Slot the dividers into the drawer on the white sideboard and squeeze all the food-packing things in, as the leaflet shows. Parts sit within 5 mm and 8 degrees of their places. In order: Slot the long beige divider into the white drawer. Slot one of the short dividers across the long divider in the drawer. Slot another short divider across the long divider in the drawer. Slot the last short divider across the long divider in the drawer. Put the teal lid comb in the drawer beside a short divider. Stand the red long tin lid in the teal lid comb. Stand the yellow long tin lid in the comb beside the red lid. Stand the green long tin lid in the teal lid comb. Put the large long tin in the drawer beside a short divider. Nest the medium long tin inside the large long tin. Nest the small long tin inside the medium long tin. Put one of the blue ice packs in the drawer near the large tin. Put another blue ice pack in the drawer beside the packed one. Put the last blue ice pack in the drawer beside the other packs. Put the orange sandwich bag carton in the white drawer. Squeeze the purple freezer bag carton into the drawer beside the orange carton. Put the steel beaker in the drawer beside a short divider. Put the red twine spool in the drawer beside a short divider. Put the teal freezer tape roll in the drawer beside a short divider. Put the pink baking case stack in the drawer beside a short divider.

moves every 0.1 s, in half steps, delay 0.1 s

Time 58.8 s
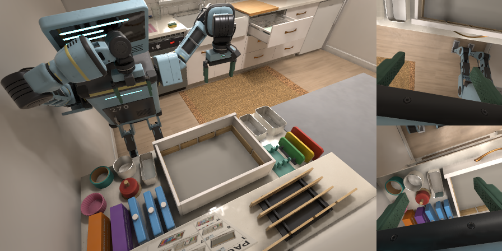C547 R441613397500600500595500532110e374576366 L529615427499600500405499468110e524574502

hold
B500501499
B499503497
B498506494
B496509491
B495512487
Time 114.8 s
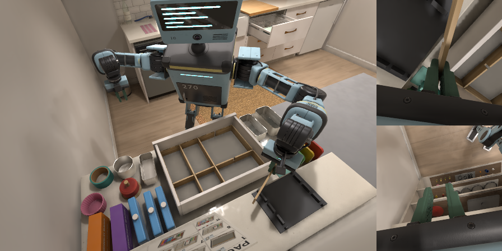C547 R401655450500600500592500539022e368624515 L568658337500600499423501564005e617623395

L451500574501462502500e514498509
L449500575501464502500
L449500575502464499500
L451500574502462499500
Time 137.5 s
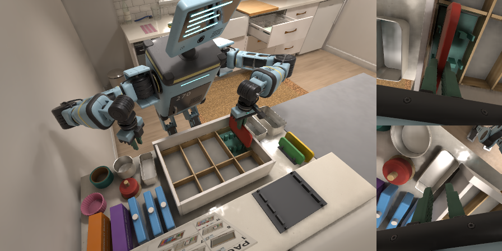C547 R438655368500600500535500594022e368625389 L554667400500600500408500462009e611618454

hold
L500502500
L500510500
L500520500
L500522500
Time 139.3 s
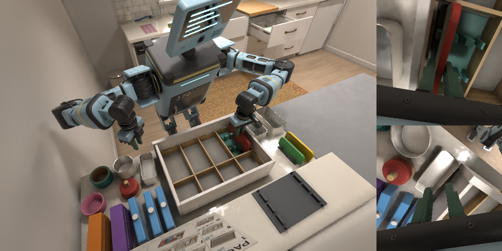C547 R438655368500600500535500594022e368625389 L554680400500600500408500461015e611626454

L500496500
L500472500
L502444499500500500512e498464501
L514422497
L533422494
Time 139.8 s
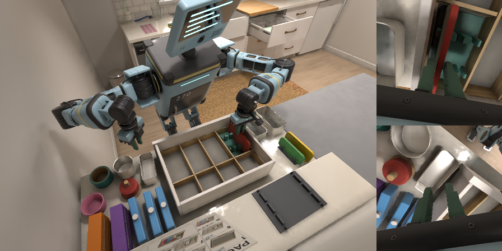C547 R438655368500600500535500594022e368625389 L555675400500600500408500462023e611622454

L561450488
L585484482
L600504479
L600508479
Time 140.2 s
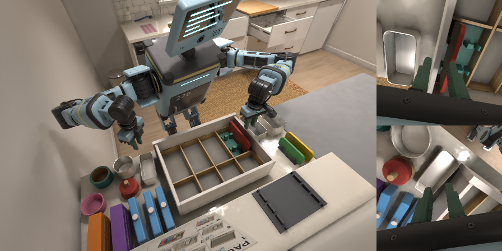C547 R438655368500600500535500594022e368624389 L567664397500600500408500461027e614617459

L600510479e514506522
L600512479e511500521
L598512480
L597510478
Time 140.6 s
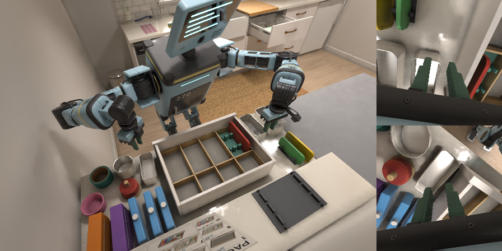C547 R438655368500600500535500594022e368625389 L588666393500600500408500462027e617619465

L597514478
L599510477
L595510479
L590512482
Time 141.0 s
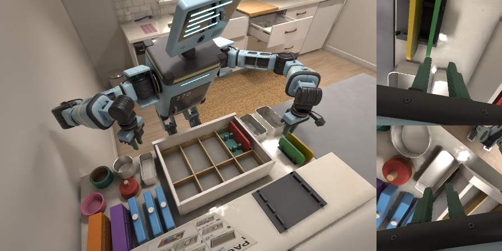C547 R438655368500600500535500594022e368624389 L612669387499600500408500461027e617621464

L567518485
L542524489
L520518494
hold
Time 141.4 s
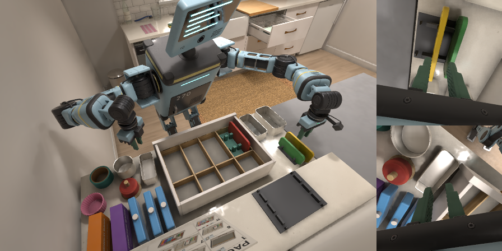C547 R438655368500600500535500594022e368624389 L624672384499600500408500462027e616623461

hold
hold
L500518500
L502536499
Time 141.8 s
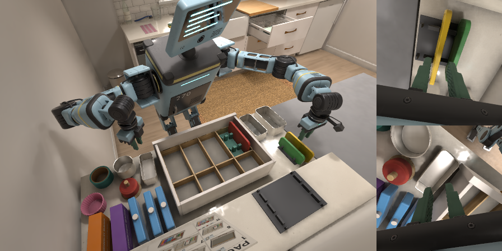C547 R438655368500600500535500594022e368624389 L625673384500600500408500462027e616623461

L502548499e501516502
L500546500
L500540500
L500534500
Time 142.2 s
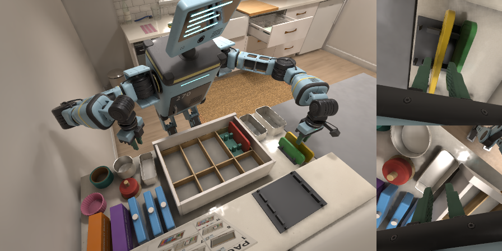C547 R438655368500600500535500594022e368625389 L625682384500600500408500462027e616627461

L502520499
L500508500
hold
L500498500500500500481
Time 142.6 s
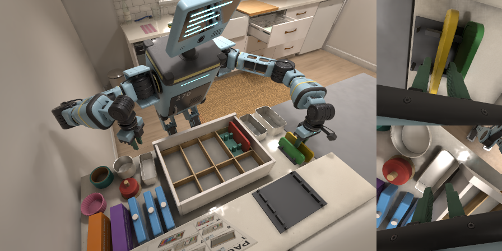C547 R438655368500600500535500594022e368625389 L625687384500600500408500462027e616629461

hold
hold
hold
L500494500
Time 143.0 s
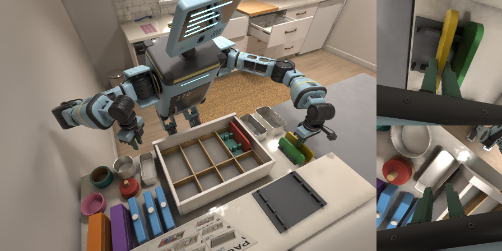C547 R438655368500600500535500594022e368625389 L625686384500600500408500461009e616629461

L500468500
L496438500
L486416503
L469412505e501456506
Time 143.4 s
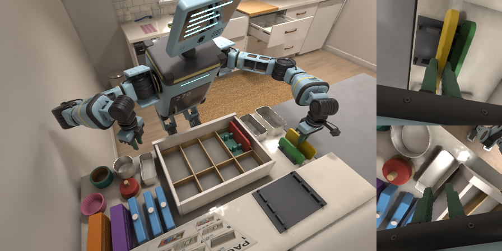C547 R438655368500600500535500594022e368625389 L625678384500600500408500462009e616626461

L438430510e504462512
L408452515e505474513
L393468516
L391472517
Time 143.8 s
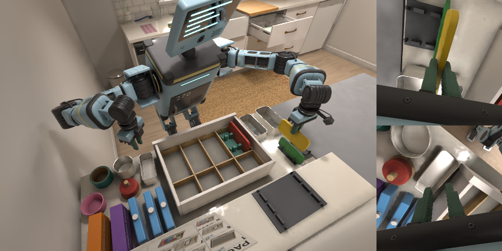C547 R438655368500600500535500594022e368624389 L607663387501600500408501462009e617618464

L391476517
L390474515
L389474516e486478482
L387474517
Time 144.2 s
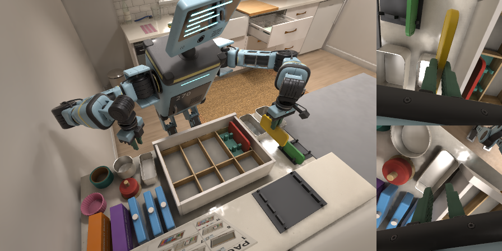C547 R438655368500600500535500594022e368624389 L583658391501600500408501461009e615615462

L391474517
L391476517
L391476517
L397484516
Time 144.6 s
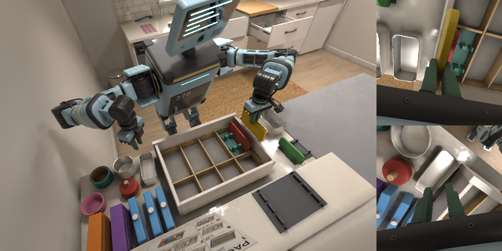C547 R438655368500600500535500594022e368624389 L563653395501600500408501461009e611612456

L420512511
L447542507e483510477
L473564505e496524488
L491570500e505532497
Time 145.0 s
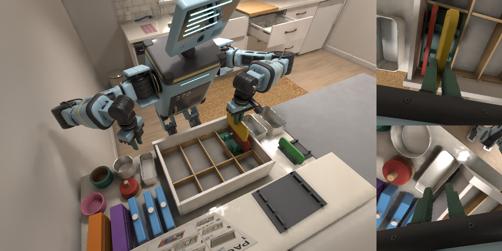C547 R438655368500600500535500594022e368624389 L547659397500600500408500461009e605613449

L498568501
L500554500
L500532500
hold
